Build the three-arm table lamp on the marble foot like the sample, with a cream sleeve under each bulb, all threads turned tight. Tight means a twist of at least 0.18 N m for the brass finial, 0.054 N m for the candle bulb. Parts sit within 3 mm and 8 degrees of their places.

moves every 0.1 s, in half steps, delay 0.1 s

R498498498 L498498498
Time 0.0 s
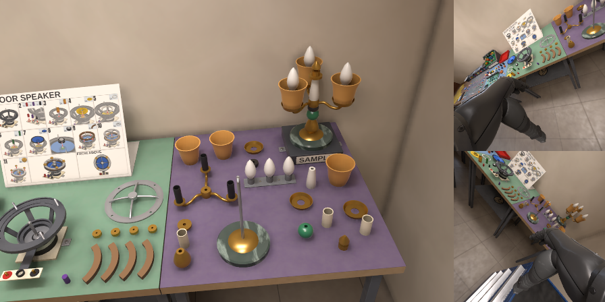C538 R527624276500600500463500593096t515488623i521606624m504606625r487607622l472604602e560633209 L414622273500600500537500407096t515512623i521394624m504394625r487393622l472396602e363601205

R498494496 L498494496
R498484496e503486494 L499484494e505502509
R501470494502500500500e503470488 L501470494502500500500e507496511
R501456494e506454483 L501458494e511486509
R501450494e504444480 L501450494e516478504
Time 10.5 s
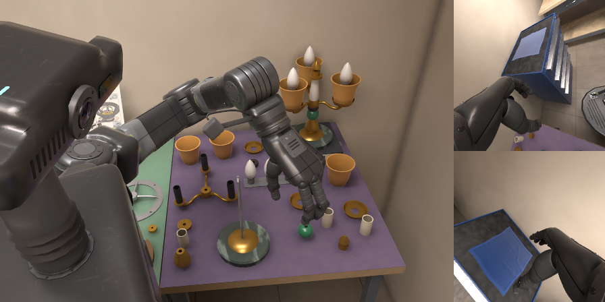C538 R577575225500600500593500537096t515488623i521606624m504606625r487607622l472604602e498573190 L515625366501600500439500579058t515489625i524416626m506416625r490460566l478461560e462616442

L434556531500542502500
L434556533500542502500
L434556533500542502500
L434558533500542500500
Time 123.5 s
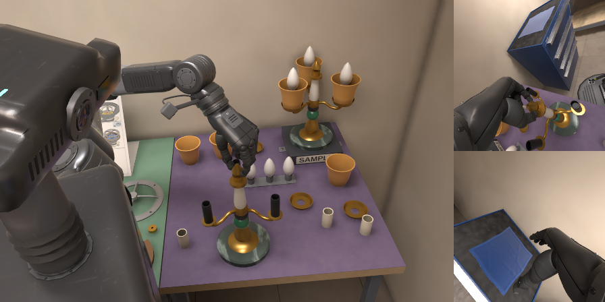C538 R577575225500600500593499537096t515488623i521606624m504606625r487607622l472604602e498573191 L495635405500600500421500562010t512471625i519436625m506455570r490458561l479460555e405600445

Lt497486498i504513497
Lt498485498
Li500513497
Lt496497500i503502500
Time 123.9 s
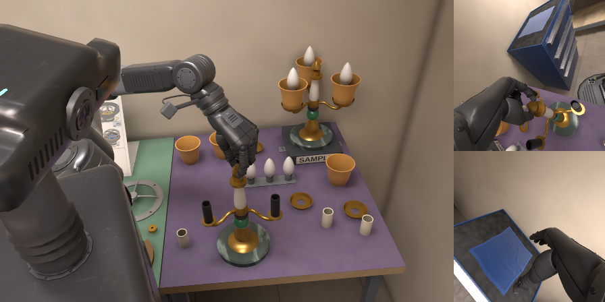C538 R577575225500600500593499537096t515488623i521606624m504606625r487607622l472604602e498573191 L495635405500600500421500562004t503467625i527439625m506455570r490458561l479460555e405600445

Lt495501500i505499500
Li504497500
Lt501505500i499495500
Lt509508500i492492500
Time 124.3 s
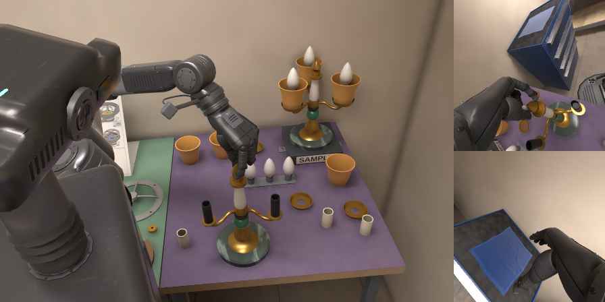C538 R577575225500600500593499537096t515488623i521606624m504606625r487607622l472604602e498573191 L495635405500600500421500562005t498467625i532439626m506455570r490458561l479460555e405600445

Lt515508500i486492500
Lt515506499i486495500
Lt510500499i492501499
Lt504493498i497508498
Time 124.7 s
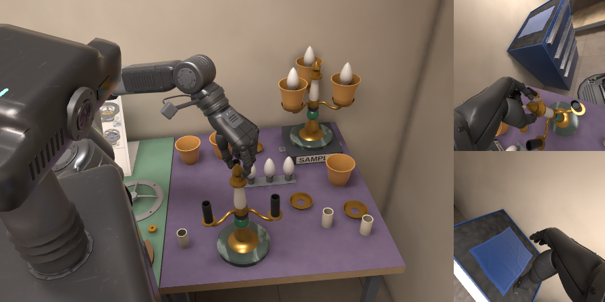C538 R577575225500600500593499537096t515488623i521606624m504606625r487607622l472604602e498573191 L495635405500600500421500562017t515475625i516430626m506455570r490458561l479460555e405600445

Lt501488498i500513498
Lt498489498i501512498
hold
Lt497490498i503510498
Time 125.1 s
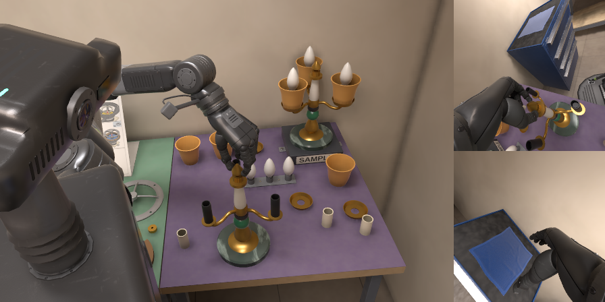C538 R577575225500600500593499537096t515488623i521606624m504606625r487607622l472604602e498573191 L495635405500600500421500562011t516471624i515435625m506455570r490458561l479460555e405600445

Lt496489497i504511497
Lt495488498i505511497
Lt495487498i505512497
Lt496486498i505513497
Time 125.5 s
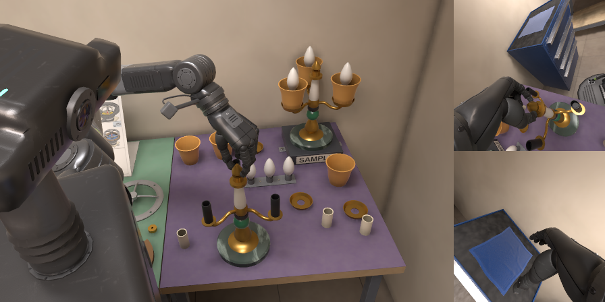C538 R577575225500600500593499537096t515488623i521606624m504606625r487607622l472604602e498573191 L495635405500600500421500562010t511471625i520436625m506455570r490458561l479460555e405600445

Lt497485498i503513497
Lt499485498i501513497
Lt496496500i503502500
Lt496499500i504499500
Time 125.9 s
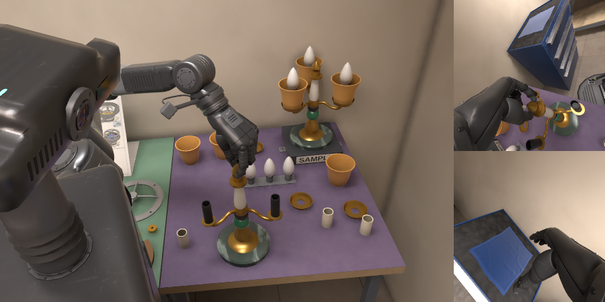C538 R577575225501600500593499537096t515488623i521606624m504606625r487607622l472604602e498573191 L495635405500600500421500562003t502466625i528441626m506455570r490458561l479460555e405600445

Lt495502500i504498500
Lt499503500i501496500
Lt506507500i495493500
Lt513508500i487492500
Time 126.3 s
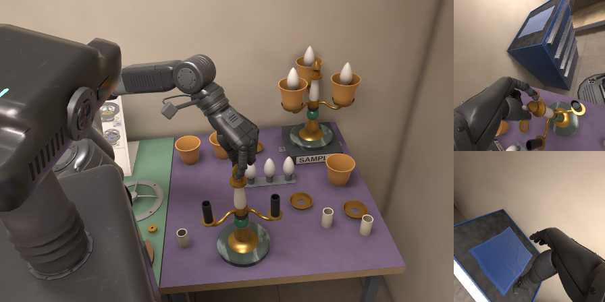C538 R577575225500600500593499537096t515488623i521606624m504606625r487607622l472604602e498573191 L495635405500600500421500562007t499468625i531437626m506455570r490458561l479460555e405600445

Lt516507499i485494499
Lt512502499i489499500
Lt506496498i495505499
Lt502490498i500511498
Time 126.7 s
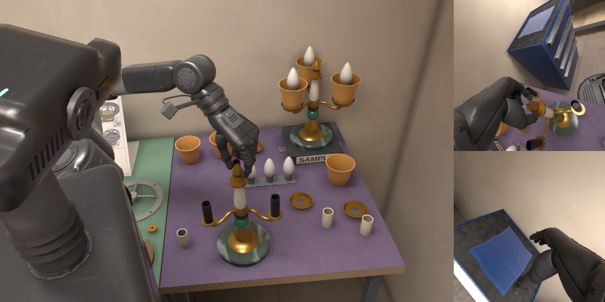C538 R577575225500600500593499537096t515488623i521606624m504606625r487607622l472604602e498573191 L495635405500600500421500562016t516474624i515431625m506455570r490458561l479460555e405600445

Lt501488498i502513498
Lt498490498i502511498
Lt497490498
Lt496489498i503511497
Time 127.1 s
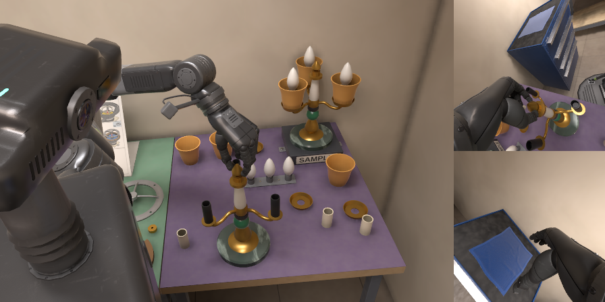C538 R577575225500600500593499537096t515488623i521606624m504606625r487607622l472604602e498573191 L495635405500600500421500562011t516471624i516435625m506455570r490458561l479460555e405600445

Lt495489498i504511497
Lt495487498i505512497
Lt496486498i505512497
Lt497486498i504513497
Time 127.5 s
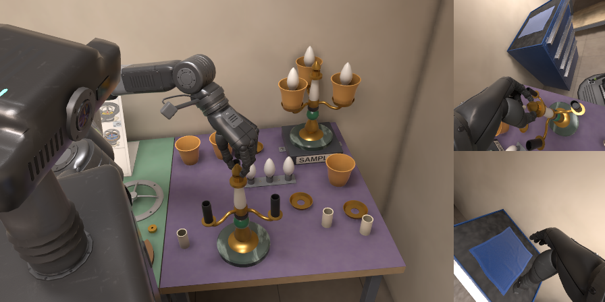C538 R577575225500600500593499537096t515488623i521606624m504606625r487607622l472604602e498573191 L495635405500600500421500562009t509470625i521436626m506455570r490458561l479460555e405600445

Lt499485498i502513497
Li500513497
Lt496498500i503501500
Lt495501500i505498500
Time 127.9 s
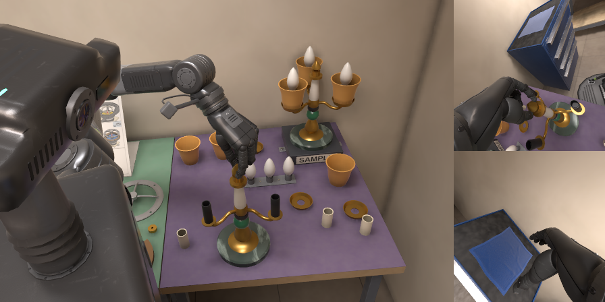C538 R577575225501600500593499537096t515488623i521606624m504606625r487607622l472604602e498573191 L495635405500600500421500562003t502466625i528441626m506455570r490458561l479460555e405600445

Lt496502500i503496500
Lt502505500i498494500
Lt510508500i490492500
Lt516508499i485493499
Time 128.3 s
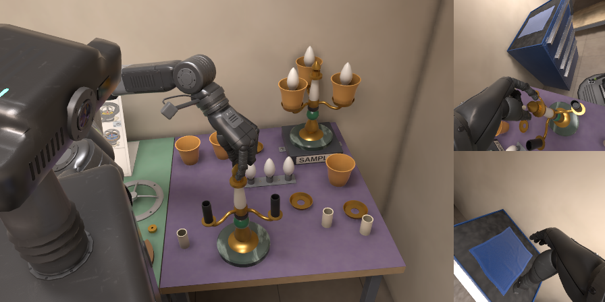C538 R577575225500600500593499537096t515488623i521606624m504606625r487607622l472604602e498573191 L495635405500600500421500562009t500469625i530436626m506455570r490458561l479460555e405600445

Lt514504499i487497499
Lt509498499i493503499
Lt504492499i499509499
Lt501488498i501512499
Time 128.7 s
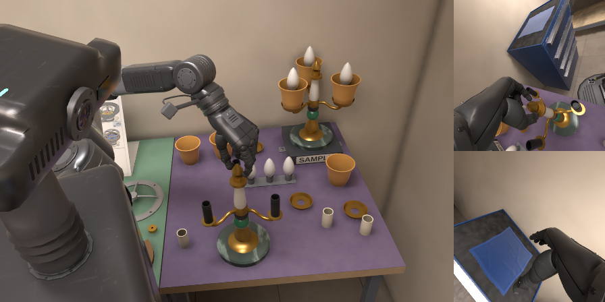C538 R577575225500600500593499537096t515488623i521606624m504606625r487607622l472604602e498573191 L495635405500600500421500562014t516473624i515433625m506455570r490458561l479460555e405600445

Lt498489498i502511498
Lt497490498
Lt497490497i503511497
Lt496489497i504511497
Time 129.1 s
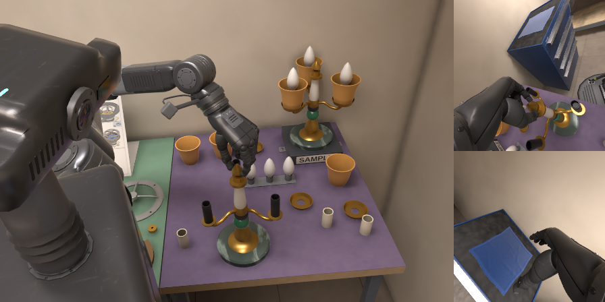C538 R577575225500600500593499537096t515488623i521606624m504606625r487607622l472604602e498573191 L495635405500600500421500562011t515471625i516435625m506455570r490458561l479460555e405600445

Lt496488498i505511497
Lt495487498i504512497
Lt496486498i503513497
Lt498486498i502513497
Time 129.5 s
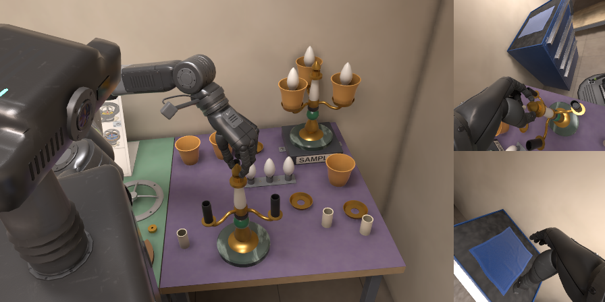C538 R577575225500600500593499537096t515488623i521606624m504606625r487607622l472604602e498573191 L495635405500600500421500562008t508469625i523437625m506455570r490458561l479460555e405600445

Lt500486498i501513497
Lt496497500i503502500
Lt495500500i504499500
Lt496502500i504497500
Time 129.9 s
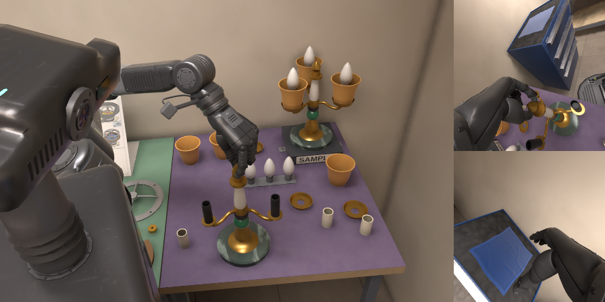C538 R577575225500600500593499537096t515488623i521606624m504606625r487607622l472604602e498573191 L495635405500600500421500562003t501466625i529441626m506455570r490458561l479460555e405600445

Lt500504500i500495500
Lt507507500i493493500
Lt514508500i487492500
Lt516506500i486495500
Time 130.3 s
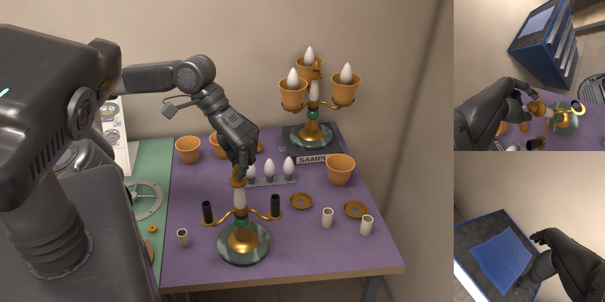C538 R577575225500600500593499537096t515488623i521606624m504606625r487607622l472604602e498573191 L495635405500600500421500562011t503471625i527434626m506455570r490458561l479460555e405600445

Lt511501499i490500499
Lt505494499i496507499
Lt501489498i500512498
Lt501488498i502512498
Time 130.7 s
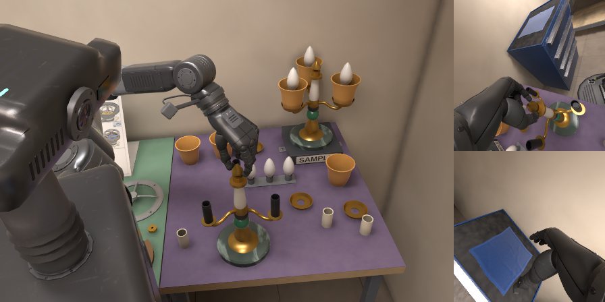C538 R577575225500600500593499537096t515488623i521606624m504606625r487607622l472604602e498573191 L495635405500600500421500562012t516472624i515434625m506455570r490458561l479460555e405600445

Lt498490498
Lt497490497i503510497
Lt496489497i504511497
Lt495488497i504511497
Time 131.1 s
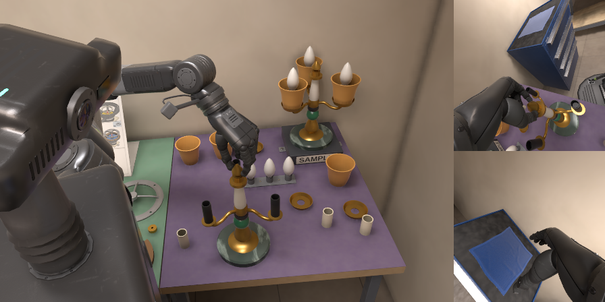C538 R577575225500600500593499537096t515488623i521606624m504606625r487607622l472604602e498573191 L495635405500600500421500562011t515471624i517435625m506455570r490458561l479460555e405600445

Lt495487498i504512497
Lt496486498i504513497
Lt497485498i504513497
Li502513497
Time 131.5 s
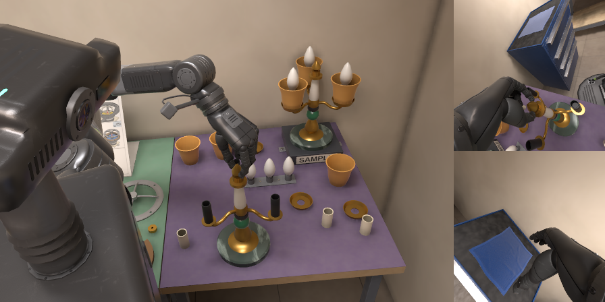C538 R577575225500600500593499537096t515488623i521606624m504606625r487607622l472604602e498573191 L495635405500600500421500562008t507469625i524438626m506455570r490458561l479460555e405600445

Lt501486498
Lt496499500i503500500
Lt495501500i505498500
Lt497503500i503496500
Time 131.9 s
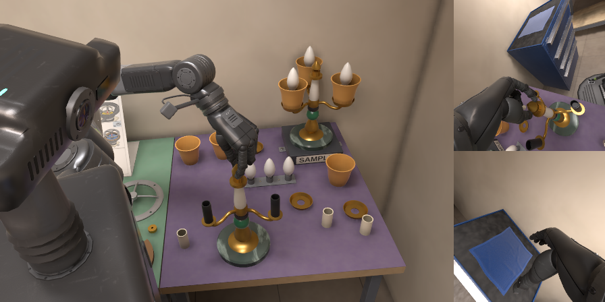C538 R577575225500600500593499537096t515488623i521606624m504606625r487607622l472604602e498573191 L495635405500600500421500562003t501466625i530440625m506455570r490458561l479460555e405600445

L502502502t503506500i496493500
Lt511508500i488492500
Lt516507500i484494500
Lt513503500i488498500
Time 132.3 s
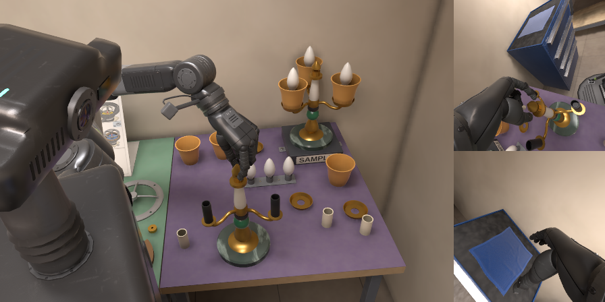C538 R577575225500600500593499537096t515488623i521606624m504606625r487607622l472604602e498573191 L495635405500600500421500562014t506472625i523432626m506455570r490458561l479460555e405600445

Lt508497499i495504499
Lt503491498i500510498
Lt501488498i501513498
Lt498490498
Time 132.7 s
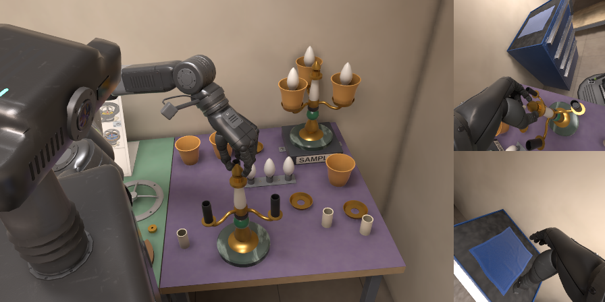C538 R577575225500600500593499537096t515488623i521606624m504606625r487607622l472604602e498573191 L495635405500600500421500562011t517471624i515435625m506455570r490458561l479460555e405600445

Lt497490498i502511498
Lt496490497i503511497
L502500502t496489498i505511497
Lt495488498i505512497
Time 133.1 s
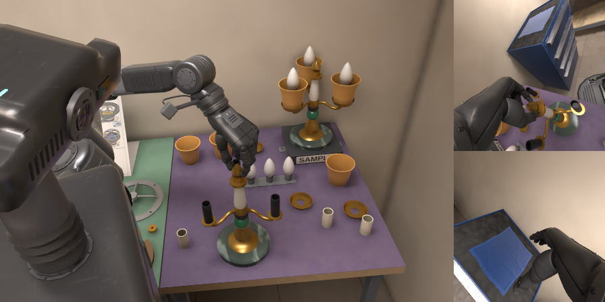C538 R577575225500600500593499537096t515488623i521606624m504606625r487607622l472604602e498573191 L495635405500600500421500562011t513471625i518435626m506455570r490458561l479460555e405600445

Lt495487498i505512497
Lt496486498i504513497
Lt498485498i502513497
Li500513497
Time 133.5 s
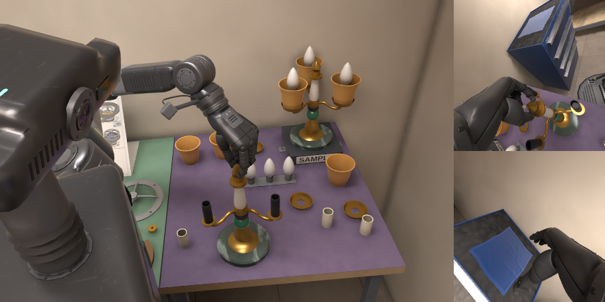C538 R577575225500600500593499537096t515488623i521606624m504606625r487607622l472604602e498573191 L495635405500600500421500562005t504467625i526439626m506455570r490458561l479460555e405600445

Lt496497499i503502499
Lt495501499i505499499
Lt496502500i504497500
Lt501505500i499494500
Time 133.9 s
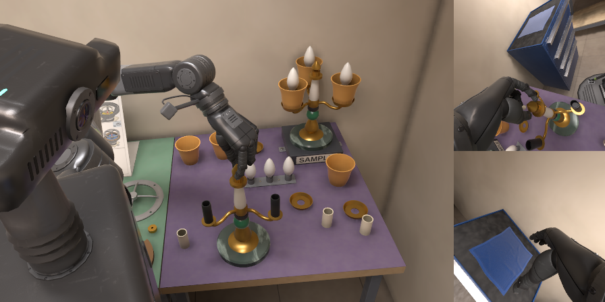C538 R577575225500600500593499537096t515488623i521606624m504606625r487607622l472604602e498573191 L495635405500600500421500562005t499467624i532439625m506455570r490458561l479460555e405600445

Lt509508500i492492500
Lt515508500i485493500
Lt515506500i486495500
Lt510499500i492501500
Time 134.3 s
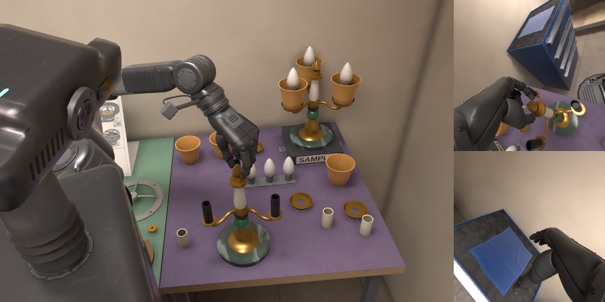C538 R577575225500600500593499537096t515488623i521606624m504606625r487607622l472604602e498573191 L495635405500600500421500562017t513475625i518431625m506455570r490458561l479460555e405600445

Lt504492499i498508499
Lt501487498i501513498
Lt498489498i501512498
hold
Lt497490497i503511497
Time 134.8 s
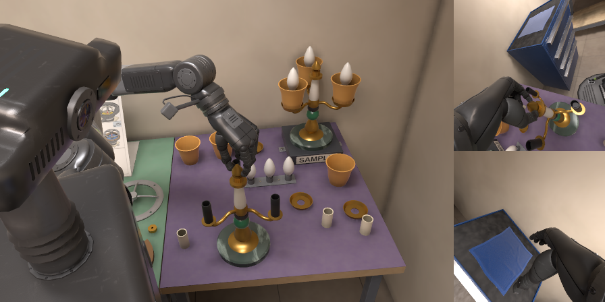C538 R577575225500600500593499537096t515488623i521606624m504606625r487607622l472604602e498573191 L495635405500600500421500562011t516471625i515435626m506455570r490458561l479460555e405600445

Lt496489497i504511497
Lt495488498i505511497
Lt495487498i505512497
L502500502t496486498i504513497
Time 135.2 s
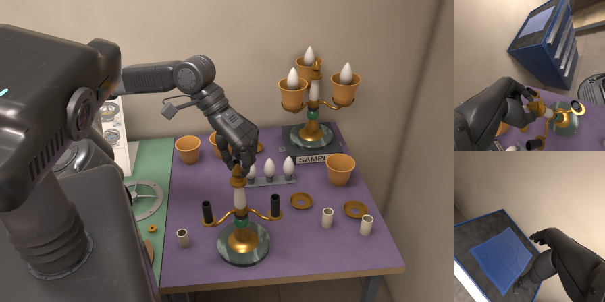C538 R577575225500600500593499537096t515488623i521606624m504606625r487607622l472604602e498573191 L495635405500600500421500562010t511470625i520436626m506455570r490458561l479460555e405600445

Lt498486498i503513497
Lt500486498i501513497
L502500502500502500500t496496500i503503500
Lt495499500i503500500
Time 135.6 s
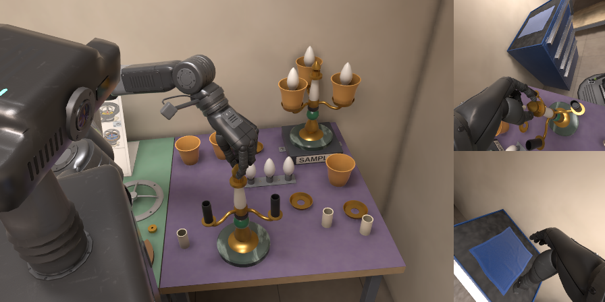C538 R577575225500600500593499537096t515488623i521606624m504606625r487607622l472604602e498573191 L495635405500600500421500562004t503466625i528441626m506455570r490458561l479460555e405600445

Lt495501499i504498499
Lt499503499i502496499
Lt505507500i495493500
Lt513509500i488492500
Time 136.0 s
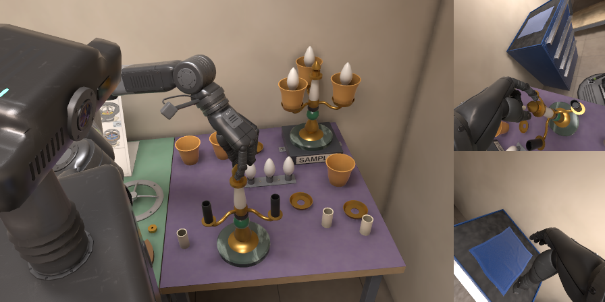C538 R577575225500600500593499537096t515488623i521606624m504606625r487607622l472604602e498573191 L495635405500600500422500562006t499467624i531438625m506455570r490458561l479460555e405600445

L502500500t516507500i484494500
Lt512502500i489499500
Lt506495499i495505499
L502500502t502489498i500511498
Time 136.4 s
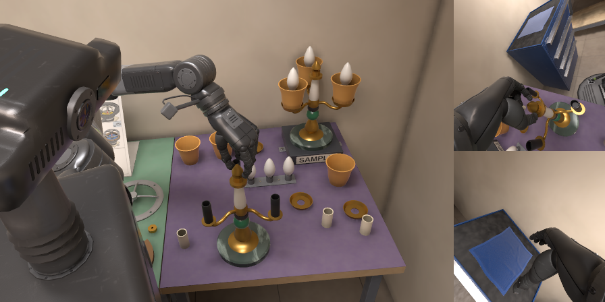C538 R577575225500600500593499537096t515488623i521606624m504606625r487607622l472604602e498573191 L495635405500600500422500562016t516474625i515431625m506455570r490458561l479460555e405600445

Lt501488498i501512498
Lt498489498i502510498
Lt497490498i502510498
Lt497489497i504510497
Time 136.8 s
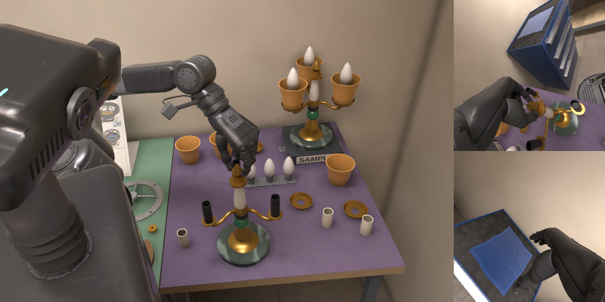C538 R577575225500600500593499537096t515488623i521606624m504606625r487607622l472604602e498573191 L495635405500600500422500562011t516471625i515435625m506455570r490458561l479460555e405600445

Lt496488497i505511497
Lt495487497i505512497
Lt495486498i504512497
Lt497485498i503513497
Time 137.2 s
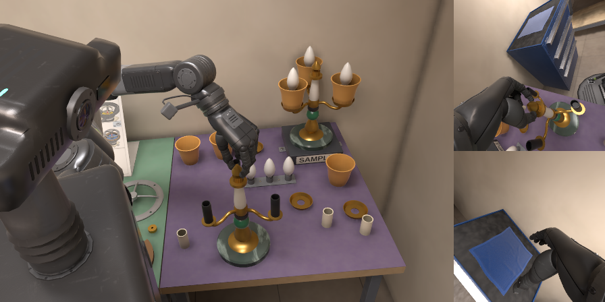C538 R577575225500600500593499537096t515488623i521606624m504606625r487607622l472604602e498573191 L495635405500600500422500562009t509470624i522437625m506455570r490458561l479460555e405600445

Lt499485498i502513497
Lt501486498
Lt496498500i503501500
Lt495501500i504497500
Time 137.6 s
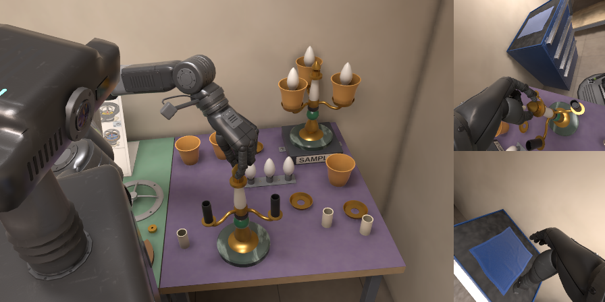C538 R577575225501600500593499537096t515488623i521606624m504606625r487607622l472604602e498573191 L495635405500600500422500562003t503466625i529441625m506455570r490458561l479460555e405600445

Lt496502500i503496500
Lt502505500i498494500
Lt510508500i490492500
Lt516508499i485493500
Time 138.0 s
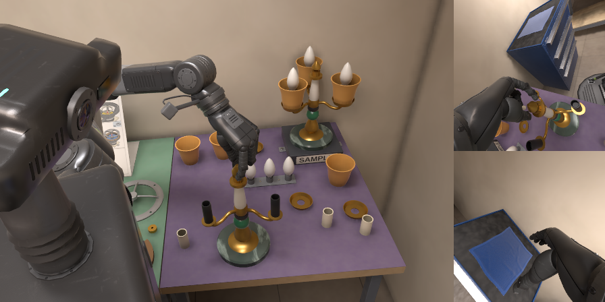C538 R577575225500600500593499537096t515488623i521606624m504606625r487607622l472604602e498573191 L495635405500600500422500562009t501469625i530436625m506455570r490458561l479460555e405600445

Lt514504499i487497500
Lt508498499i493503500
Lt503492499i498509499
Lt501488498i501513498
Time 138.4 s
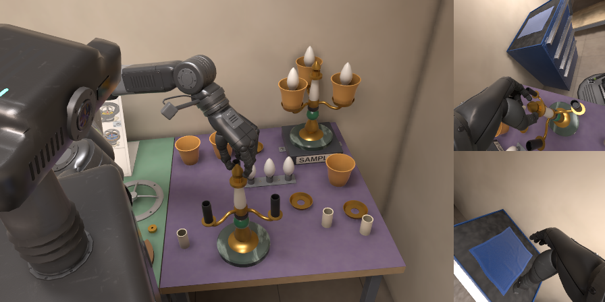C538 R577575225500600500593499537096t515488623i521606624m504606625r487607622l472604602e498573191 L495635405500600500422500562014t516473624i515433625m506455570r490458561l479460555e405600445

Lt499489498
Lt498490498i502510497
Lt497489498i503510497
Lt496489498i505511497
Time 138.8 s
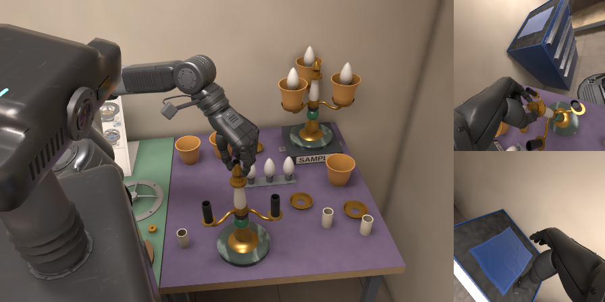C538 R577575225500600500593499537096t515488623i521606624m504606625r487607622l472604602e498573191 L495635405500600500422500562011t515471624i515435625m506455570r490458561l479460555e405600445

Lt495488498i505511497
Lt496487498i505512497
Lt497486498i504513497
Lt498486498
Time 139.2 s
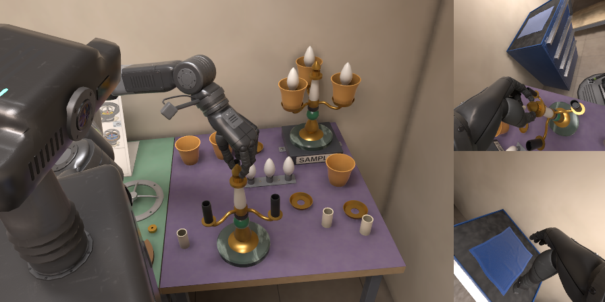C538 R577575225500600500593499537096t515488623i521606624m504606625r487607622l472604602e498573191 L495635405500600500422500562008t508469625i523437626m506455570r490458561l479460555e405600445

Lt500486498i500513497
Lt496497500i503502500
Lt495500500i504499500
Lt496501500i505498500
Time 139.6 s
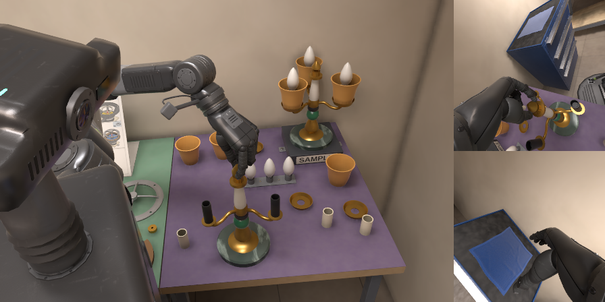C538 R577575225500600500593499537096t515488623i521606624m504606625r487607622l472604602e498573191 L495635405500600500422500562003t501466625i529440626m506455570r490458561l479460555e405600445

Lt500504500i501496500
Lt507507500i493493500
Lt514508500i486492500
Lt516507499i485494499
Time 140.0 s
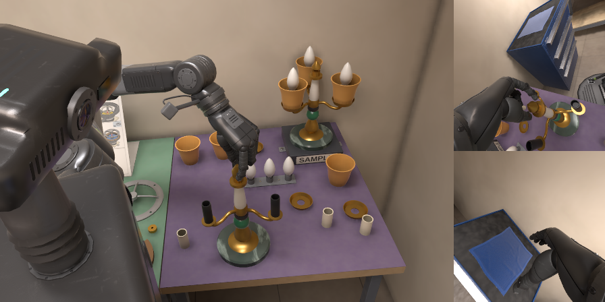C538 R577575225500600500593499537096t515488623i521606624m504606625r487607622l472604602e498573191 L495635405500600500422500562011t503471625i527434626m506455570r490458561l479460555e405600445

Lt511501499i490500499
Lt505494499i496507499
Lt502488498i501512498
Lt501488498i502512498
